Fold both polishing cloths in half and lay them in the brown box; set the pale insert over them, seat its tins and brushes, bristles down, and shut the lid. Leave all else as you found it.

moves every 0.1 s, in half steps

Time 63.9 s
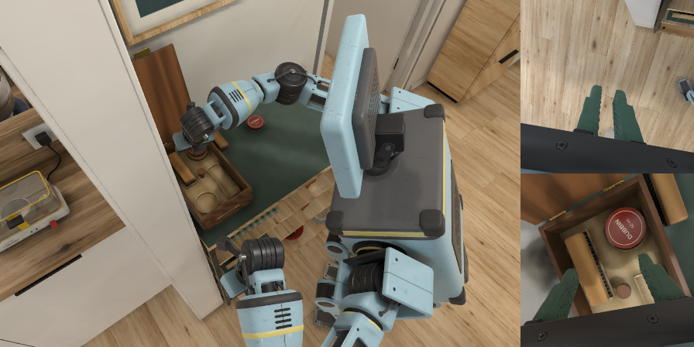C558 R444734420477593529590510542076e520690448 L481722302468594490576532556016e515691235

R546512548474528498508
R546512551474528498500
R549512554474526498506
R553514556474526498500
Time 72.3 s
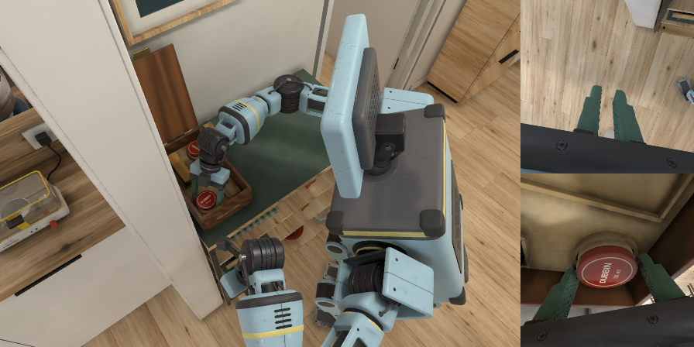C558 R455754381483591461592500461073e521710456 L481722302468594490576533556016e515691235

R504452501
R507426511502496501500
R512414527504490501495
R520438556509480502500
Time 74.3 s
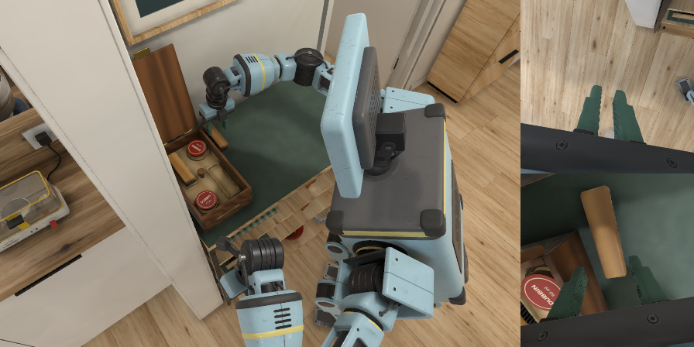C558 R460753452492600494582510557052e537705480 L481722302468594489576533556016e516691235

hold
hold
hold
R498514499
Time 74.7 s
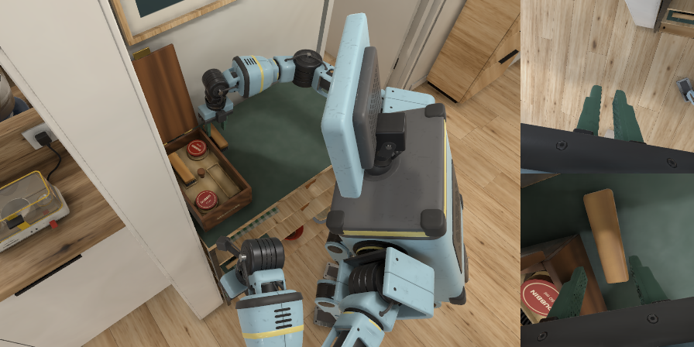C558 R459754452492599494581510557052e537705480 L481722302467594489576533556016e516691235

R498530499
R501546498
R501552498
R500546500
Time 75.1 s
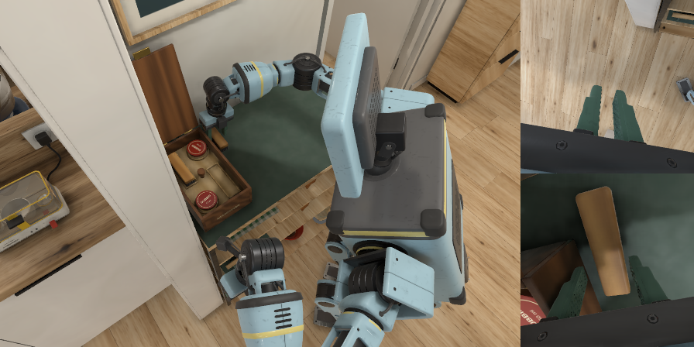C558 R459761452492599494581510557052e537710480 L481722302468594490576533556016e516691235

R500534500
R500520500
hold
hold
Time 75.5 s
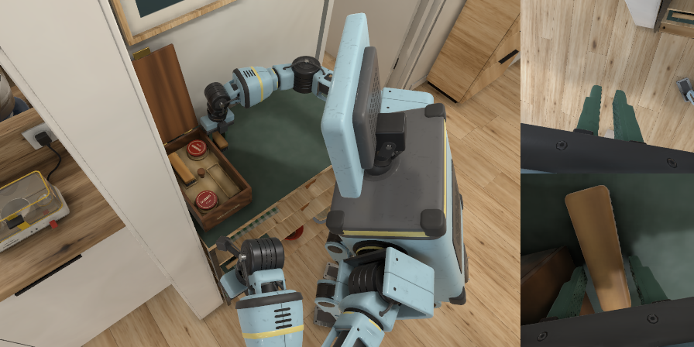C558 R459768452492599494581510557052e537712480 L481722302468594489576533556016e516691235

R500498500502500501460
R500498500502500501460
R500500500500500500460
R500500500500500500463
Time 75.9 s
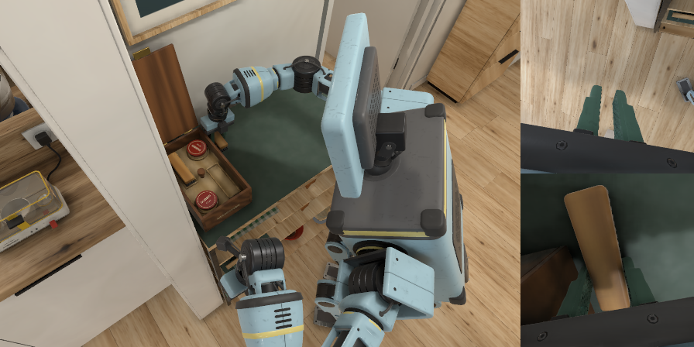C558 R459768452491599495581510557035e537712480 L481722302467594490576533556016e516691235

hold
hold
R499480502
R499456502
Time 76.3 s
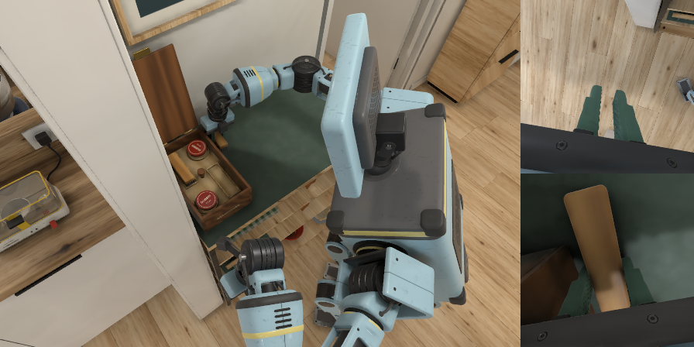C558 R459766452491599495581510557035e537711480 L481722302468594489576533556016e516691235

R509430495501500498500e502460504
R522418484501498496500
R536414470502498494500
R543424452504498495500
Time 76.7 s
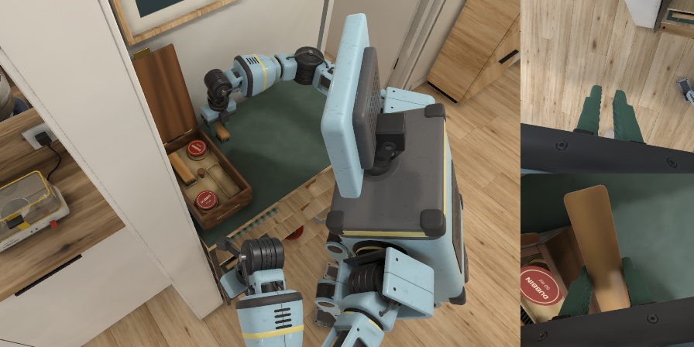C558 R463749449494600496581508558035e538702481 L481722302468594490576533556016e516691235

R536442431504498495500
R525458416502498494500
R517472404502498494500
R509482401502498497500
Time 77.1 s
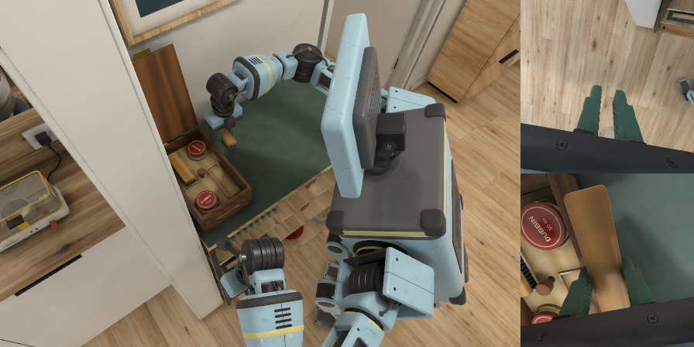C558 R469739431497600498580504559035e534697476 L481722302468594489576533556016e516691235

R504490397502498497500
R502494397502498497500
R502498400e462486435
R501504407501498498500
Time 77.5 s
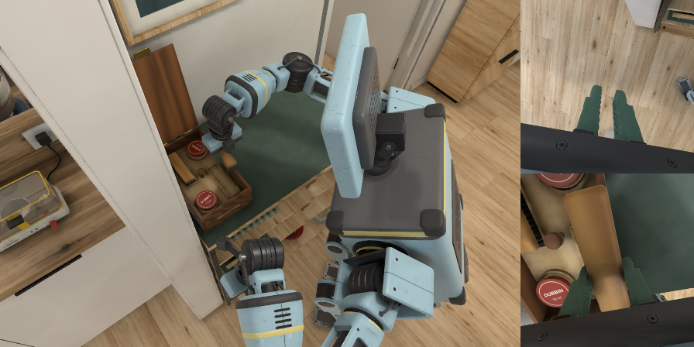C558 R470738412499600500580501560035e525695462 L481722302468594489576533556016e515691235

R500518434
R500530464
R500524487
hold
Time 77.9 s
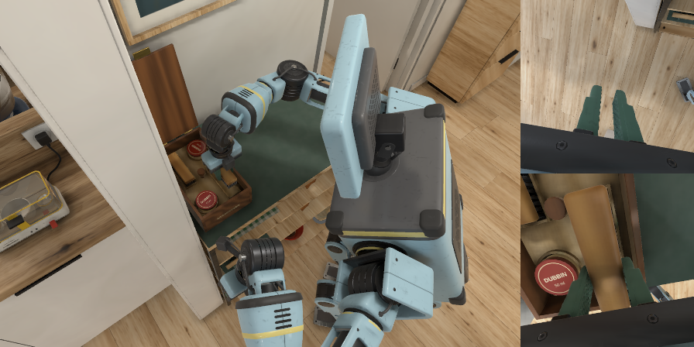C558 R470742399500600501579500561035e522696456 L481722302468594490576533556016e515691235

hold
hold
R499518502501500498500
R498536503502500497500
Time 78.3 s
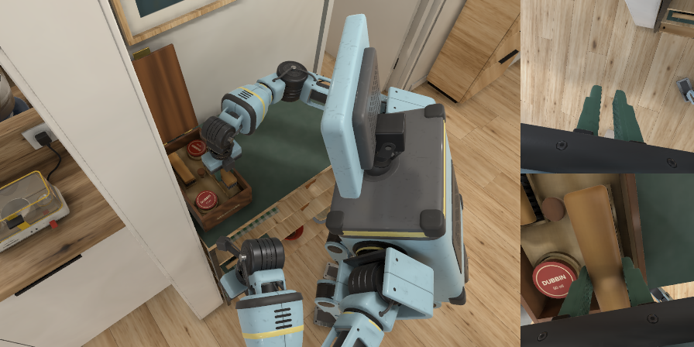C558 R470745399500600501579499561035e521697456 L481722302467594490576533556016e515691235

R499546502
R499546502501500498500
R500538500
R500524500
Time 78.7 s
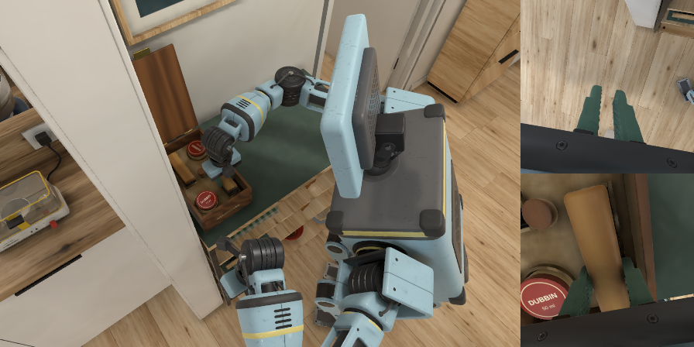C558 R470753400502600502579498561035e521702456 L481722302468594489576533556016e515691235

R500512500
hold
hold
R500500500500500500510
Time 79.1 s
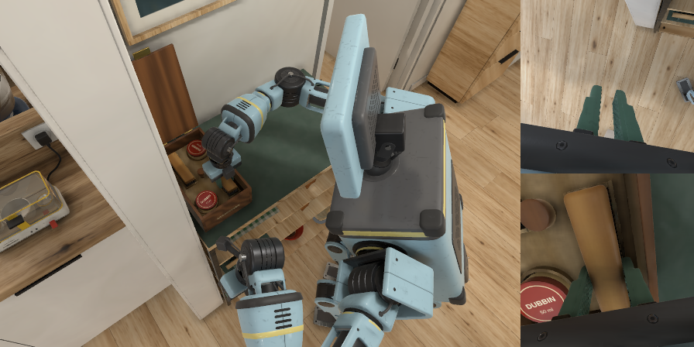C558 R470755400501600502579498561035e521703456 L481722302468594490576533556016e515691235

R500500500500500500506
hold
hold
hold
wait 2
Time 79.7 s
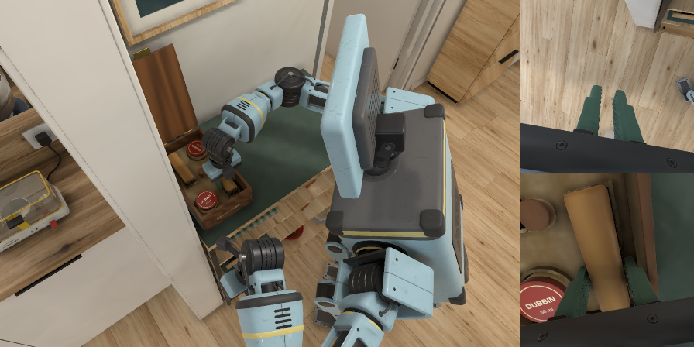C558 R470755400501600502579498561041e521703456 L481722302468594490576533556016e515691235

R500476500
R501450498
R501428493497508500500
R500424490497518500500
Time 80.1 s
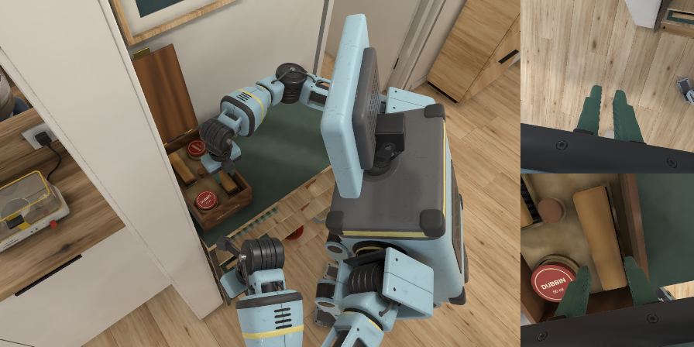C558 R470743399501600500582499557041e521698455 L481722302468594489576533556016e515691235

R501446486494528501500
R502478481494534501500
R502496481494538501500
R503498480492538501500
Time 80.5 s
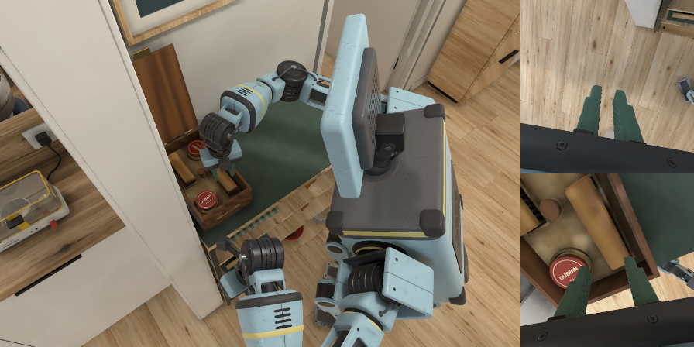C558 R470738395500600496594501534041e521695454 L481722302468594489576533556016e515691235

R503500480492538501500
R502500481494538501500
R502500481494536501500
R503500480493536502497
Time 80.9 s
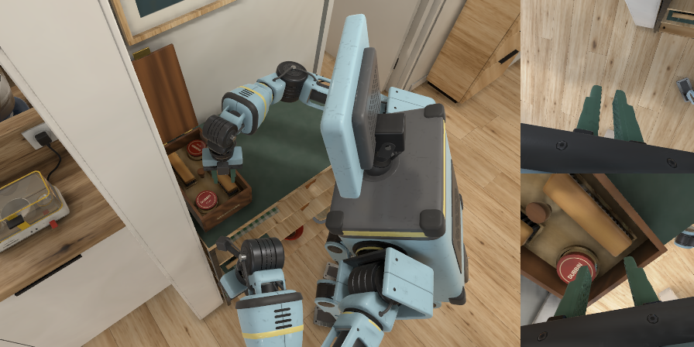C558 R471738390497600492600503506041e521695454 L481722302468594490576533556016e515691235

R503500480492538501500e504496505
R504500482492538501500
R504498482493536502500
R502500481494536501500
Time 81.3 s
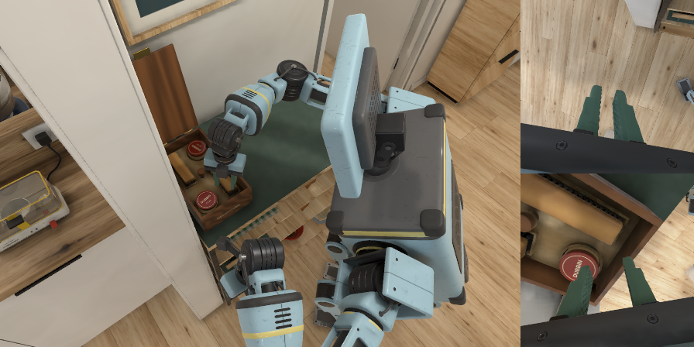C558 R471738386493599488597504477038e521695454 L481722302468594489576533556016e515691235

R502498481494538501500
R501500483492538501500
R501500483492536501500
R502500481494536501500
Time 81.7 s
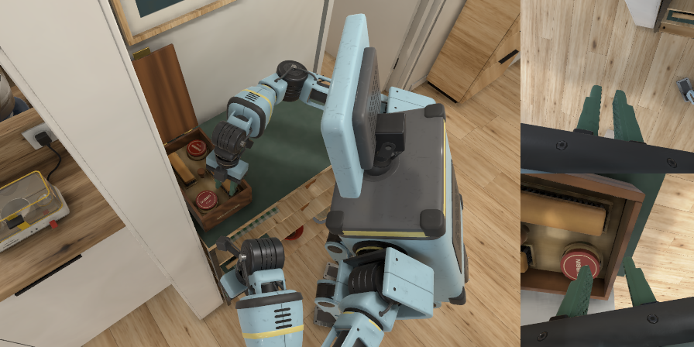C558 R472738382488598485587503450038e521695454 L481722302468594489576533556016e515691235

R502498481493536502500
R502500481493536502500
R504502482494538501500
R502504484494536501500
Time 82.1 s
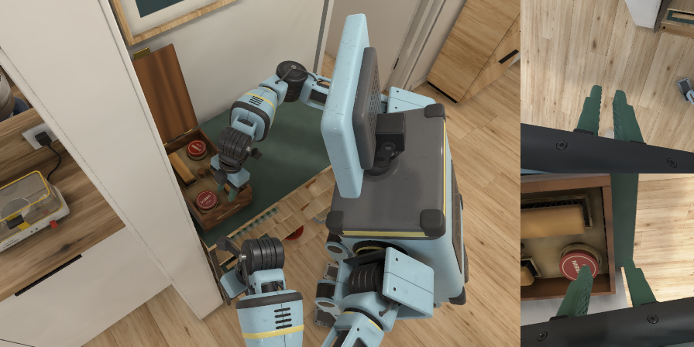C558 R472738378483597485569501428038e521694453 L481722302468594489576533556016e515691235

R500514487494528501500
R502524491494518501500
R501518496497508500500
hold
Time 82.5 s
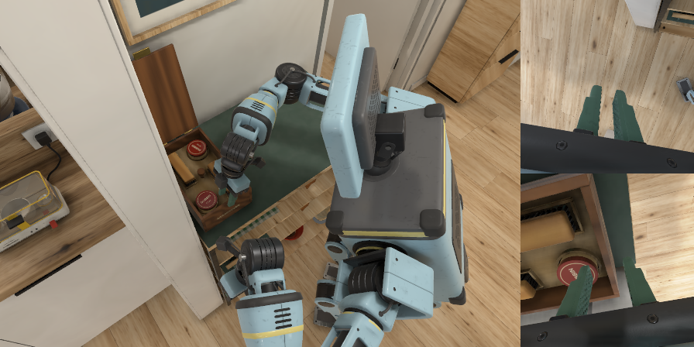C558 R472741377480597485561500420038e520696453 L481722302468594489576533556016e515691235

hold
hold
R499520502
R497540500502502501500
R497548500
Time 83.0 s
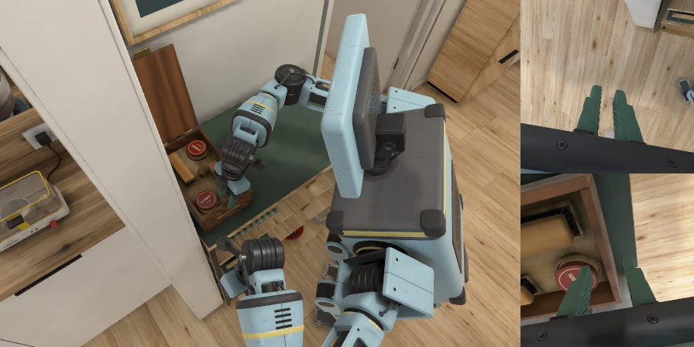C558 R472746377480597485560500420038e520698453 L481722302467594489576533556016e515691235

R498540499500500500500
R500524500
R500508500
hold
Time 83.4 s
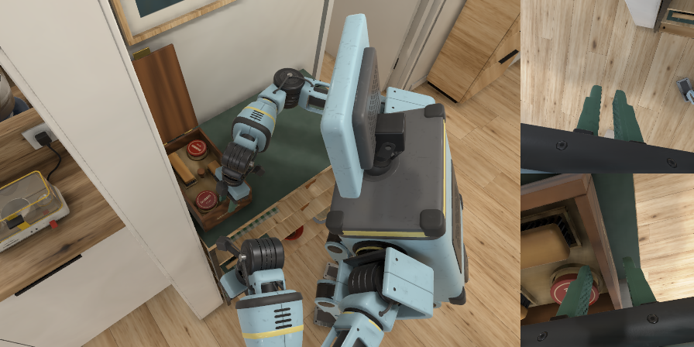C558 R472751377480597485560500420038e520701453 L481722302468594489576533556016e515691235

R500500500500500500462
hold
hold
hold
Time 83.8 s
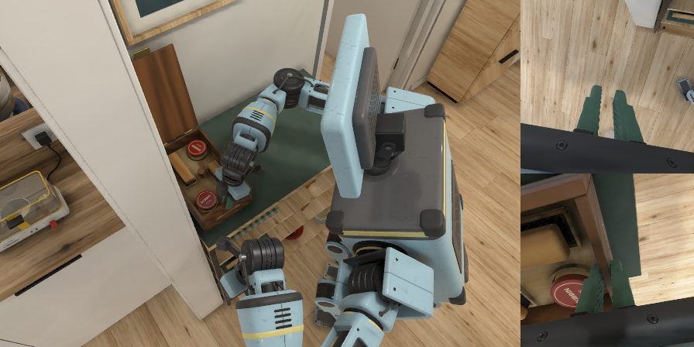C558 R472751377480597485560500420009e520701453 L481722302468594490576533556016e515691235

hold
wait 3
R507500491
R515500481
R522500472
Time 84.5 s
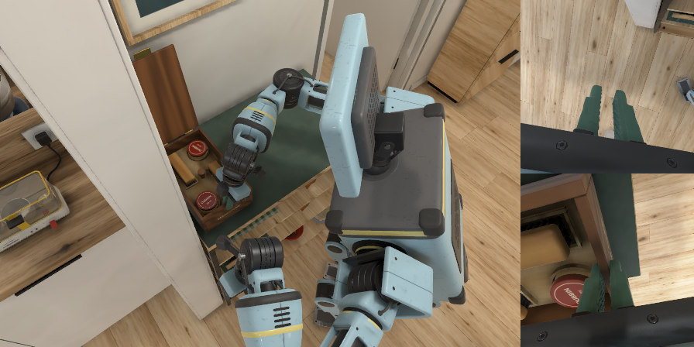C558 R473751376480597486560501420009e520701452 L480722302468594489576533556016e515691235

R526500467
R520500475
hold
R506500492
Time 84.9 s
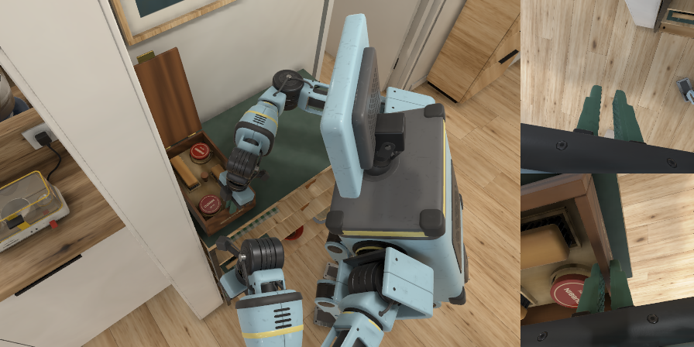C558 R475751373480597486560501420009e519701450 L481722302468594489576533556016e515691235

hold
R501500498500500500500
hold
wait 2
R500500500
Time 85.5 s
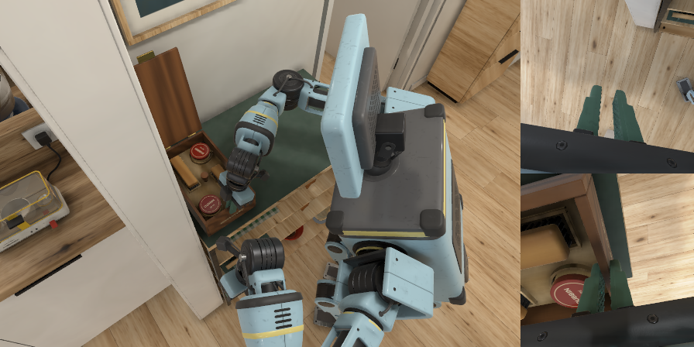C558 R475751373480597486560501420009e519701450 L481722302468594489576533556016e516691235

hold
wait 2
R500500500500500500521
hold
hold
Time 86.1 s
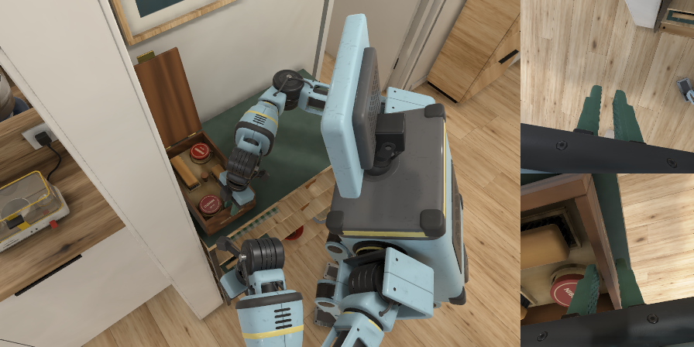C558 R475751373480597486560501420023e519701450 L481722302468594489576533556016e516691235

hold
hold
hold
R502478497
R504454495
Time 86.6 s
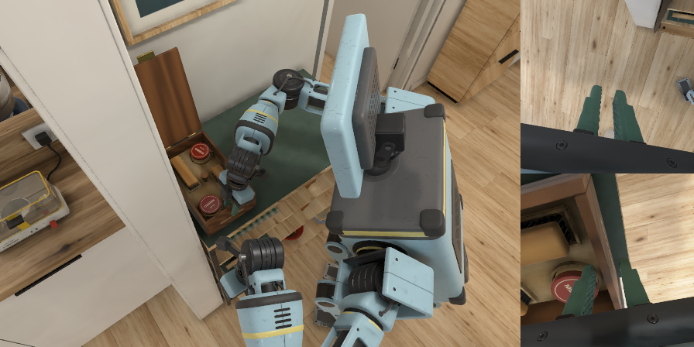C558 R475750373480597486560500420030e519700450 L481722302468594489576533556016e515691235

R498428506499500504500
R490414523497504508503
R478412544496508515500
R469420559496512522500
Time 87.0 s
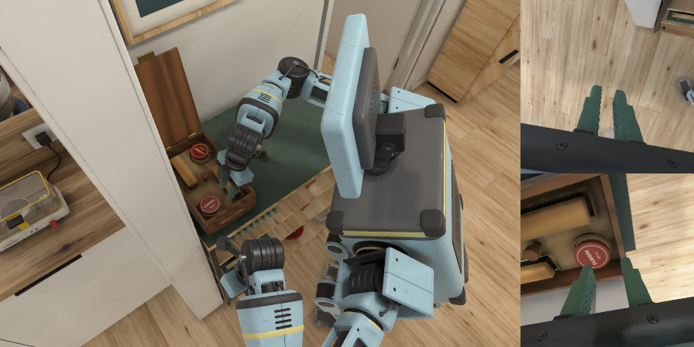C558 R472730379471594485556504417033e522691454 L481722302467594490576533556016e516691235

R464426569494512523500
R463426570493512525505
R463426570493514525500
R463424570493514525500
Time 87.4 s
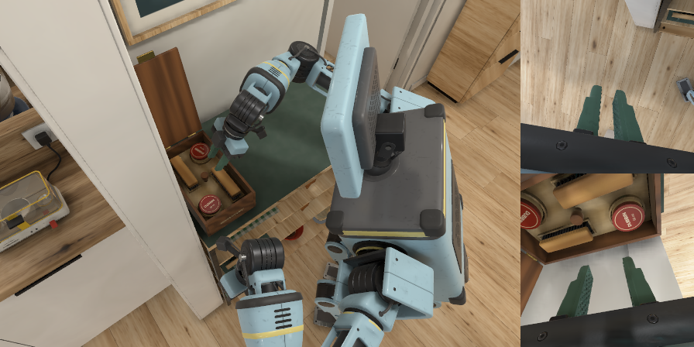C558 R464714395452586484546509412038e529686466 L481722302468594490576533556016e516691235

R463424570496512525500
R465424571496512525504e533478536
R465426571493514525500e534478534
R465426571493514525503e529488531
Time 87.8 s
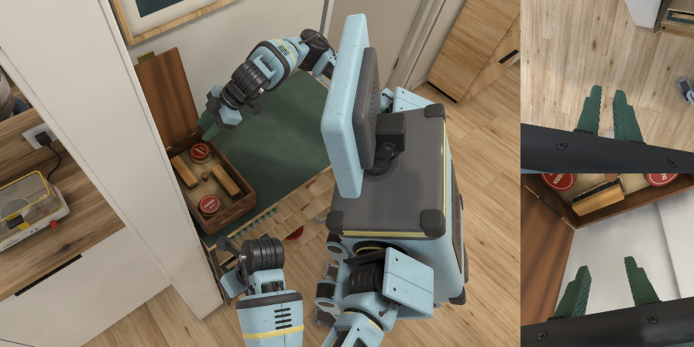C558 R456697410435575486535513407045e536682474 L481722302468594490576532556016e516691235

R465424571495514526500e526490525
R465422571495514526500
R465424571493512525500
R466422573493512525504
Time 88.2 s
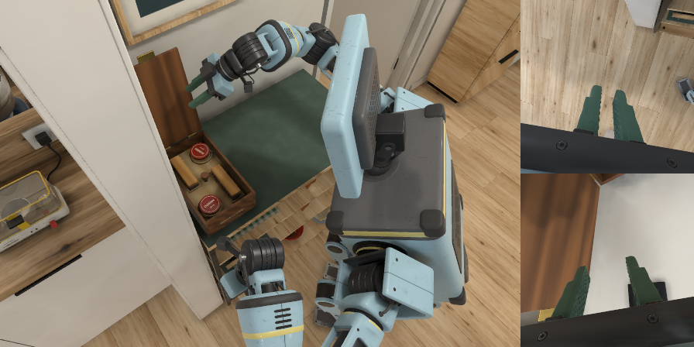C558 R448680426421561490523514404049e541680479 L481722302468594490576533556016e515691235

R466422573496514525500
R466422573495514526500
R463426570493512525500
R461432566494512523500
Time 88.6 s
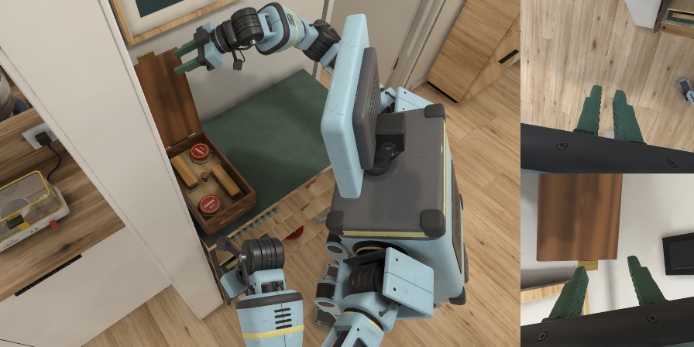C558 R440664442411545496511513401049e544679481 L481722302467594490576533556016e515691235

R460456548496510518500
R463482525498506509503
R474496510499502504500
R490500503
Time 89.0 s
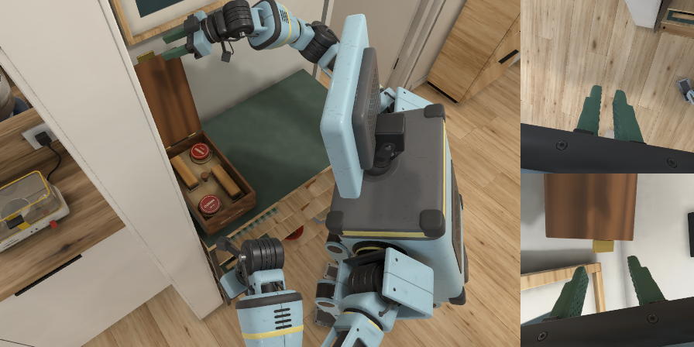C558 R433660447408539498507512401049e542679479 L481722302468594489576533556016e515691235

hold
hold
hold
hold
hold
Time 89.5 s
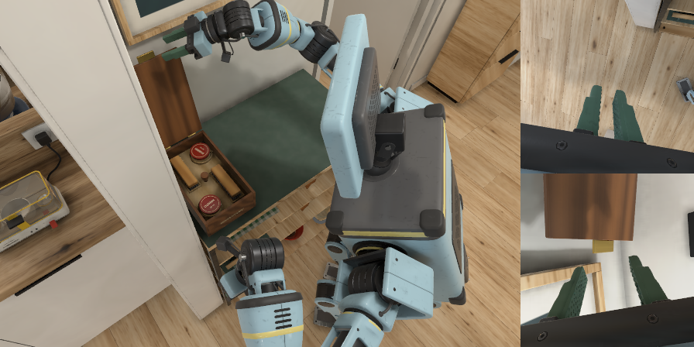C558 R434660447408539499507512401052e542679479 L481722302468594490576533556016e515691235

hold
R488506503
R474514505500500500495
R459524506
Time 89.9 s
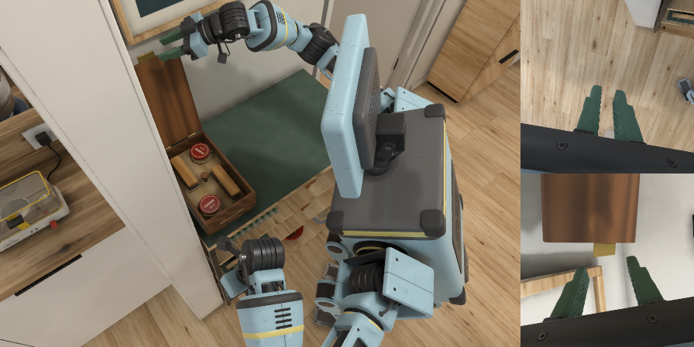C558 R430662448408539498507512401047e541680478 L481722302467594489576533556016e515691235

R453528509e479506481
R458526508
R468518505
R472516493
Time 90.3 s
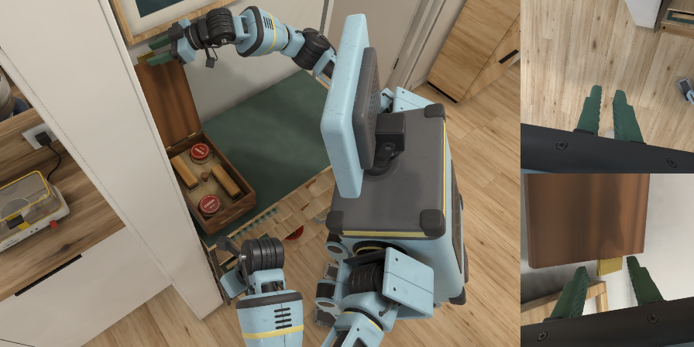C558 R421667449408539498507512401047e536681474 L481722302467594489576533556016e515691235

R475514480499500502497
R495508471503496502500
R520498465510490503496
R538496448516482505500
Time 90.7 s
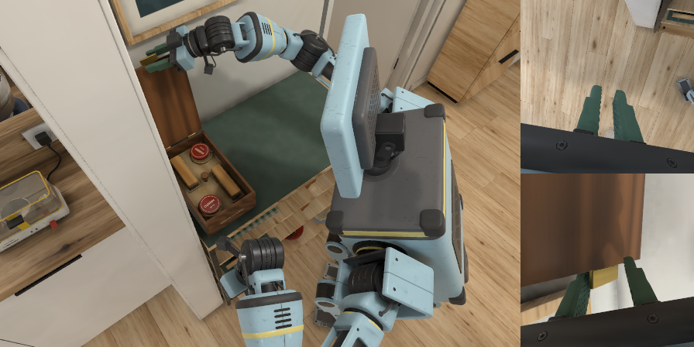C558 R422668442407537495512517402040e535682473 L481722302468594489576533556016e515691235

R549494434521476506496
R555498426525474504500
R557504423526474502497
R557510423526474502500
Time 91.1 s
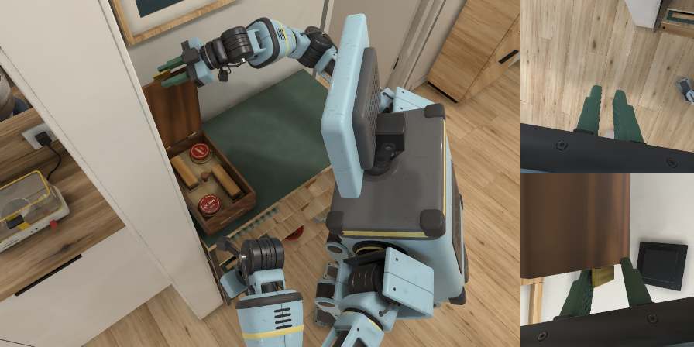C558 R434668426408536484529535411033e539682477 L481722302468594490576532556016e516691235

R559516421527476501497e514486508
R559524421528476499500
R559530421528478497500
R556540422529480495500
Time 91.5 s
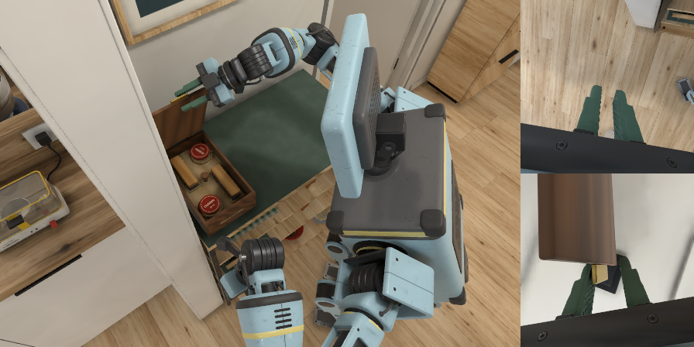C558 R447674409412541477543552427030e540680478 L481722302468594489576533556016e516691235

R556546422531480493500
R555552423531482493500
R551558425531484493503
R545568429532486492500e482482468
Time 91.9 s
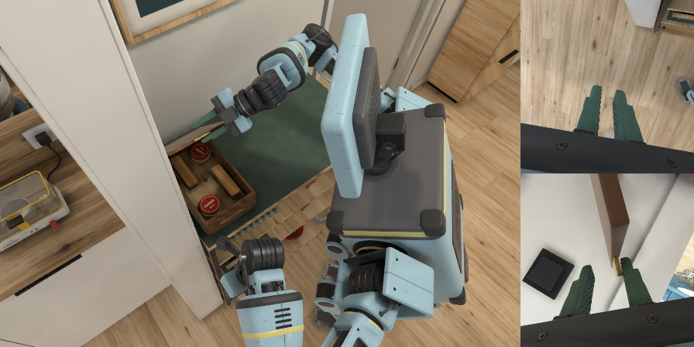C558 R459686392417551476555565447033e538677474 L481722302468594489576533556016e516691235

R542574434533488490504
R537580440531490489500
R531586443530492488506
R527592450530494488500
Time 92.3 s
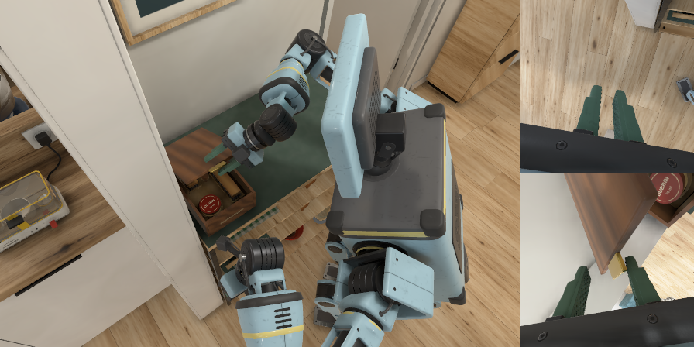C558 R466701380422561483562570466043e531675463 L481722302468594489576533556016e515691235

R524592456530496491507e468498437
R520596462530500491500e469500435
R515594468527500491504
R510588477525502494500
